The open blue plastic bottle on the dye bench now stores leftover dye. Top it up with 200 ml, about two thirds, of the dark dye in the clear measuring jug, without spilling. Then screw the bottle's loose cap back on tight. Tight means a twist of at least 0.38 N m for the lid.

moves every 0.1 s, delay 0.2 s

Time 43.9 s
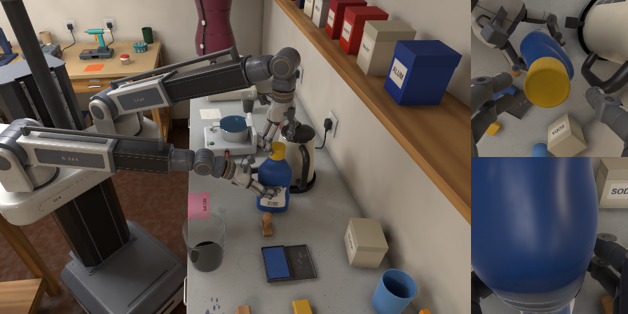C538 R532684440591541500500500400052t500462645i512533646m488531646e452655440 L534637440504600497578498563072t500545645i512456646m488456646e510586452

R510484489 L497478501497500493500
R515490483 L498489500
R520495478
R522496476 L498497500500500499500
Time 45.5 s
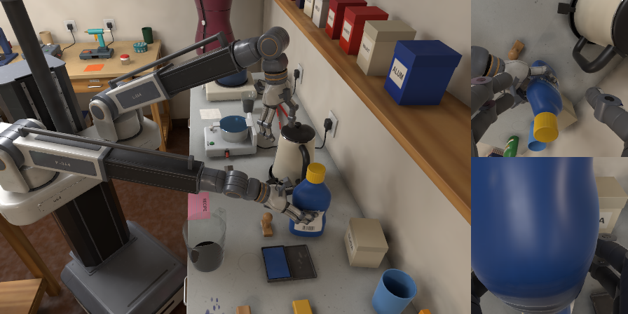C538 R557684414591541500500500400053t500462645i512533646m488531646e476656418 L534628441515599493577493563072t500545645i512456646m488456646e504579454

R498499501
hold
hold
hold
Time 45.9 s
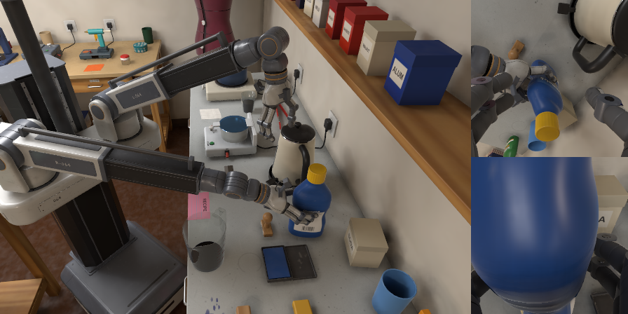C538 R557684415591541500500500400053t500462645i512533646m488531646e476656418 L534628441515599493577493563072t500545645i512456646m488456646e504579454

R499500499t500517497i500488498m500488498
Rt500504500i500497500m500497500
Rt500499500i500501500m500501500
Rt500498500i500502500m500502500 L499499500
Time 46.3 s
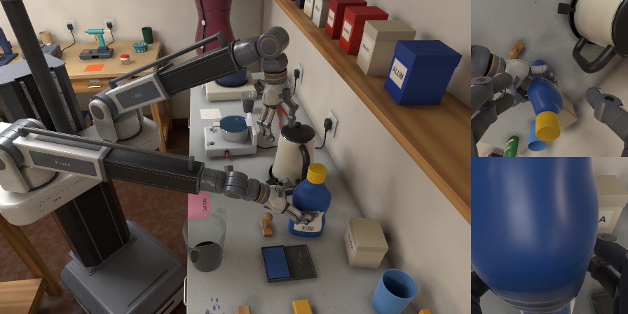C538 R557684414591541500500500400055t500460646i512533647m488531647e476656418 L534628441515599493577493563072t500545645i512456646m488456646e504579454

Rt500498500i500504500m500504500
R499499500t500496500i500507500m500507500
Rt500491500i500510500m500512500
hold
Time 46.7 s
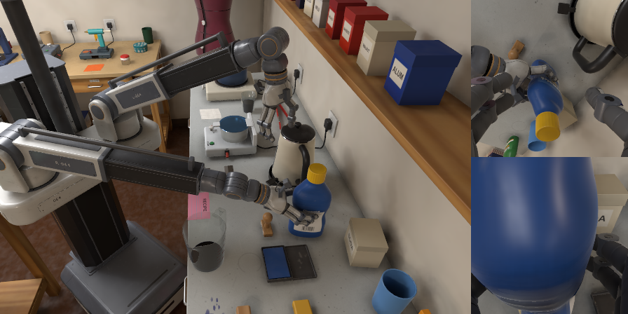C538 R557684414591541500500500400064t500456646i512539647m488537647e476656418 L534629441515599493577493563072t500545645i512456646m488456646e504580454

Rt500498500
Rt500502500
R498497501t500497500i500507500m500507500
R496497501t500494500i500508500m500508500
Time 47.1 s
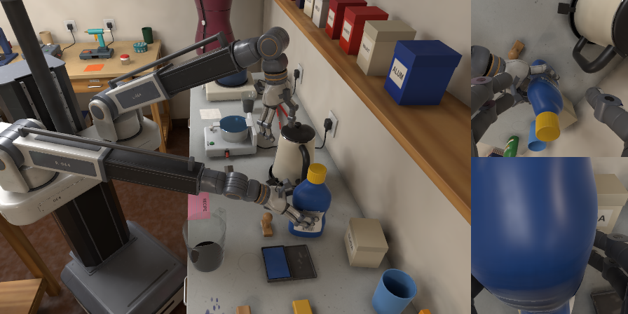C538 R557684414591541500500500400076t500452646i512545647m488545647e476656418 L534628441515599493577493563072t500545645i512456646m488456646e504580454

R491495501
R482491500
R474486500
R469484500
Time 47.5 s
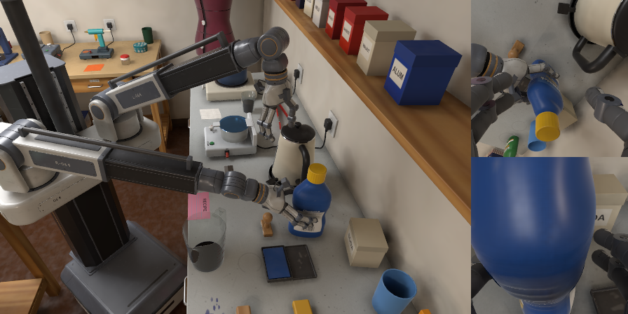C538 R554683414591541500500500400088t500446646i512552647m488552647e473655418 L534629441514599493577493563072t500545645i512456646m488456646e504580454

R467484500
R468484500
R473486501
R482490501
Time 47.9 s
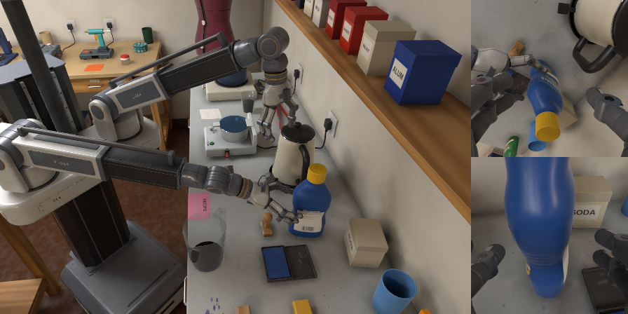C538 R540676414591541500500500400089t500446646i512552647m488552647e460650419 L534628441515599493577493563072t500545645i512456646m488456646e504580454

R491495500
R496497500
hold
hold
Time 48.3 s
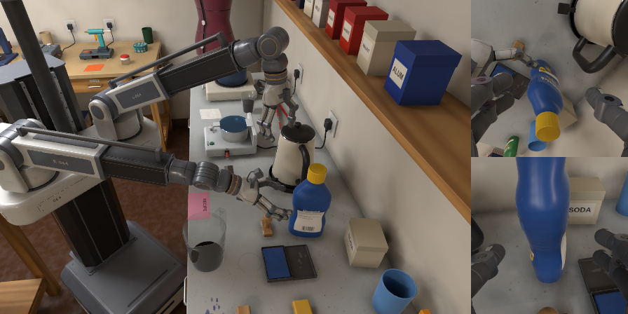C538 R536675414591541500500500400089t500446646i512552647m488552647e456648419 L534628441515599493577493563072t500545645i512456646m488456646e504580454

hold
hold
hold
hold
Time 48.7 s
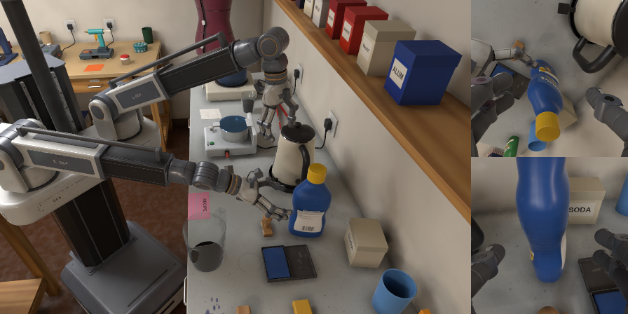C538 R536675414591541500500500400089t500446646i512552647m488552647e456648419 L534628441515599493577493563072t500545645i512456646m488456646e504580454

hold
hold
hold
hold
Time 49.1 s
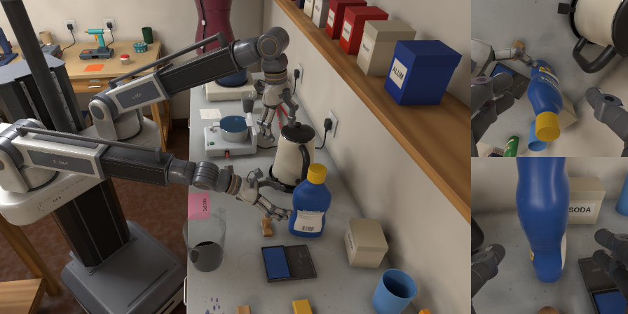C538 R536675414591541500500500400089t500446646i512552647m488552647e456648419 L534628441515599493577493563072t500545645i512456646m488456646e504580454

hold
hold
hold
hold
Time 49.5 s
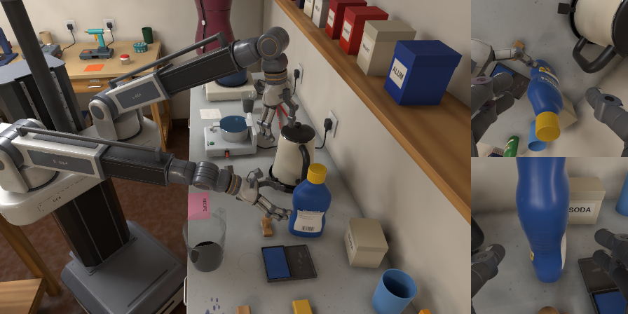C538 R536675414591541500500500400089t500446646i512552647m488552647e456648419 L534628441515599493577493563072t500545645i512456646m488456646e504580454

hold
hold
hold
hold
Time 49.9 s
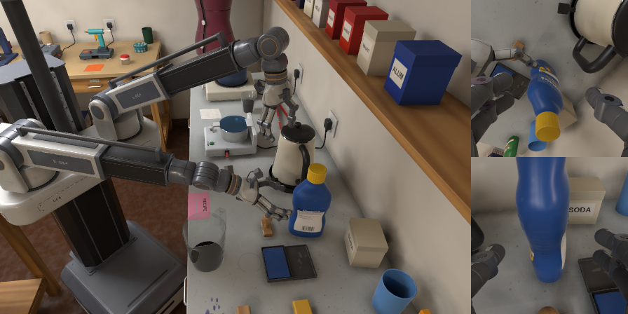C538 R536675414591541500500500400089t500446646i512552647m488552647e456648419 L534628441515599493577493563072t500545645i512456646m488456646e504580454

done
